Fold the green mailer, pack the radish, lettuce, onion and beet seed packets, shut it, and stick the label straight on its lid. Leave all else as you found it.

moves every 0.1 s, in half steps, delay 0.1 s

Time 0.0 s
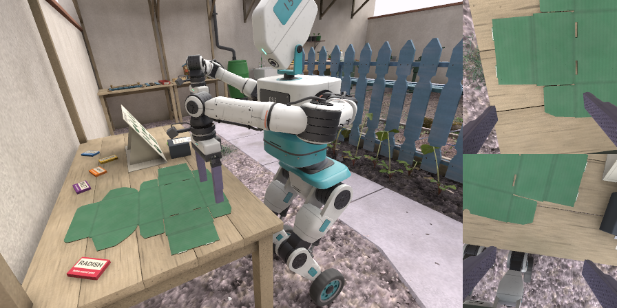C524 R460577510500600500457500590128e470522584 L475600405500600500457500590128e544541376

hold
R500496500 L500496500
R500486500e500486500 L500486500e500486500
R500470500e500470500 L500470500e500470500
R500458500e500460500 L500458500e500460500
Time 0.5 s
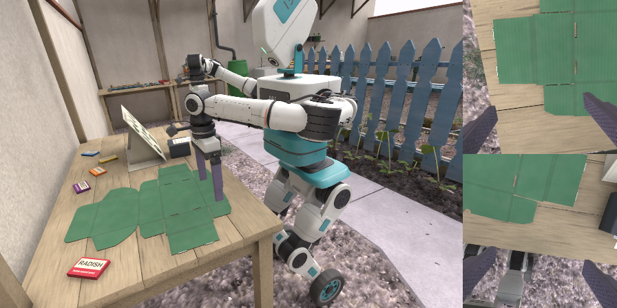C524 R460575510500600500457500590128e470521584 L475597405500600500457500590128e544540376

R500450500e500456498 L500450500e500456500
R500452500e500454498 L500450500e500454500
R500456500e500456500 L500454500e500454500
R500456500e500456500 L500456500e500456500
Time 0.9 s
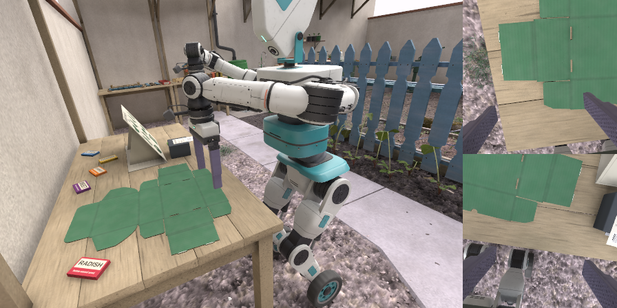C524 R460563510500600500457500590128e470509584 L475585405500600500457500590128e544528376

R500456500e500456500 L500456500e500456500
R500458500e500456500 L500458500e500456500
R500458500e500458500 L500458500e500458500
R500460500e500460500 L500460500e500460500
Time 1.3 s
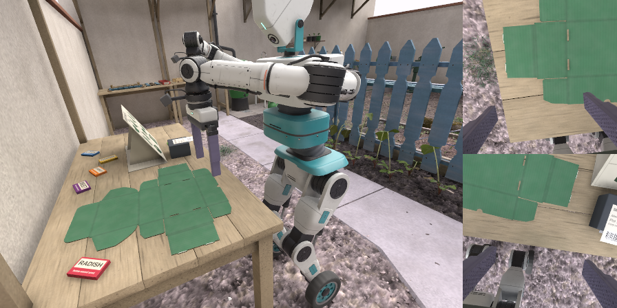C524 R460553510500600500457500590128e470499584 L475575405500600500457500590128e543518376

R500462500e500460500 L500462500e500460500
R500468500e500462502 L500470500e500462500
R500482500e498472502 L500482500e500474498
Re498490502
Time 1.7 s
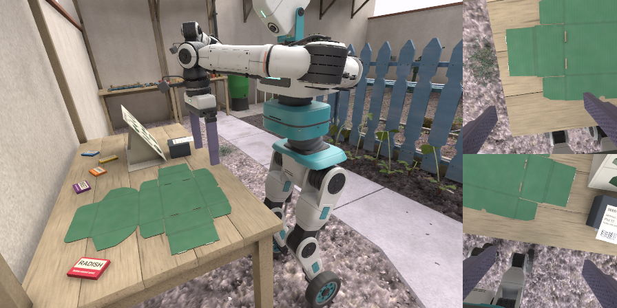C524 R460547510500600500457500590128e470493584 L475569405500600500457500590128e543512376

R500500500
hold
hold
hold
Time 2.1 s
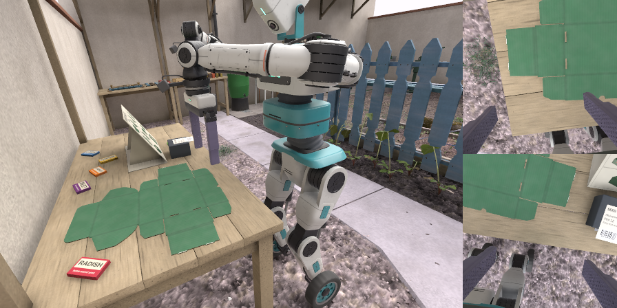C524 R460547511500600500457500590128e470491584 L475569405500600500457500590128e544511376

B503500496
B514500485
B527499472
B531499468
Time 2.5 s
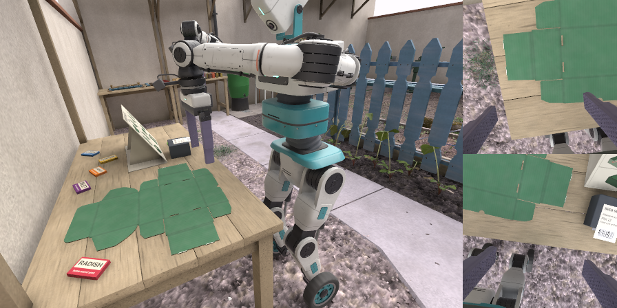C524 R457546512500600500459500591128e469491585 L469568406499600500459500591128e539511375

L494502501 B523500476
hold
L508496499
hold
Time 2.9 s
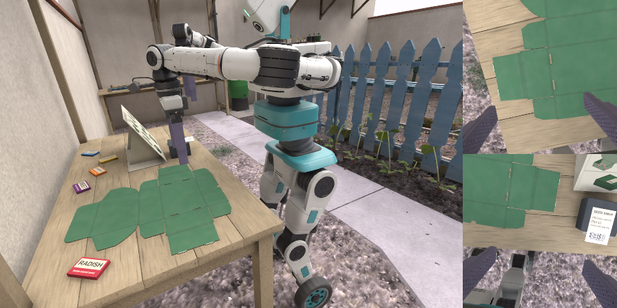C524 R450547515500600500465500594128e466491588 L456569409500600500465500594128e521511374

hold
hold
hold
hold
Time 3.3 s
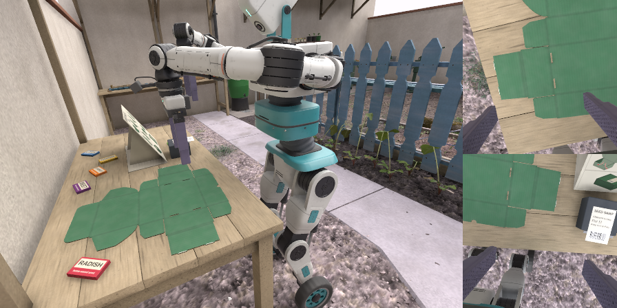C524 R450547515500600500465500594128e467491588 L456569409500600500465500594128e522511374

R491532471500500502493 L481536483498500502474
R483566444499500504487 L462570466499500504460
R479580432499500504500 L457586456499500504460
R481578434499500504481e469508444 L457582458499500506460
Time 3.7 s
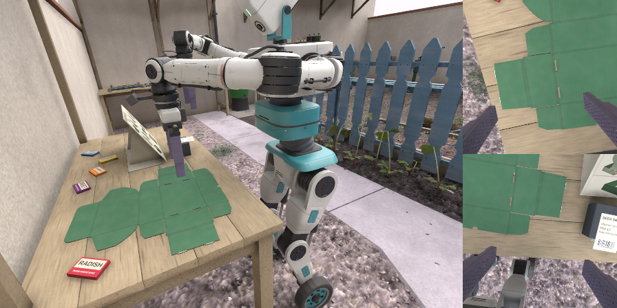C524 R448558505498600500465499594128e461493580 L450581403498600499465500593128e521517374

R481576434497500505500 L457580460497502507500
R481574434497500505492 L457580458497502507460
R479576434497500505500 L457582458497500507460
R479576434497502507493 L457582460497500507460
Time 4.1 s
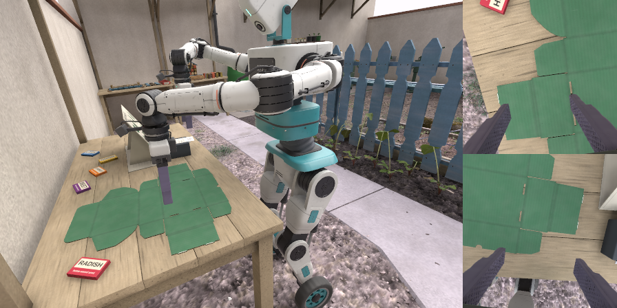C524 R443575491495600499465499593102e454497566 L441599394494600498465500594081e517525377

R481576434497502507500 L457582460497500507460
R481576434497500507494 L460574462497500507460
R479576434 L474546476499500504460
R479576434499500504493e490536427
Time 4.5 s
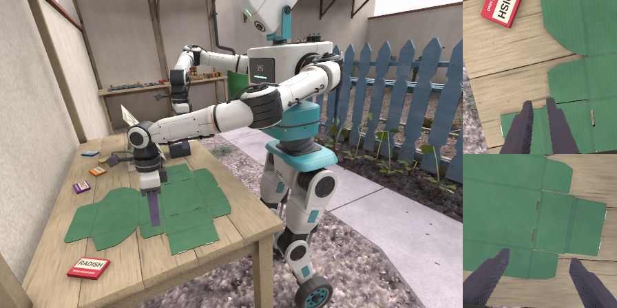C524 R440590478492600498465499594089e451503554 L433614386491600497465500594010e513532381

R479574434497500507500e495538428 L498498500498500502500
R481574434497500507494e499544429 L500498500
R479576434497500507500
R480570438
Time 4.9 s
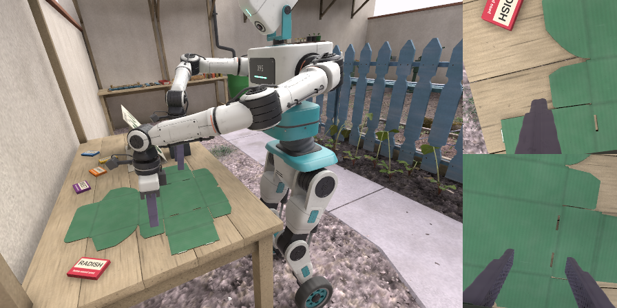C524 R435609462488599497465498594076e450515534 L433614386490599496465500594000e513533382

R488542463
R494514489498500502500
hold
hold
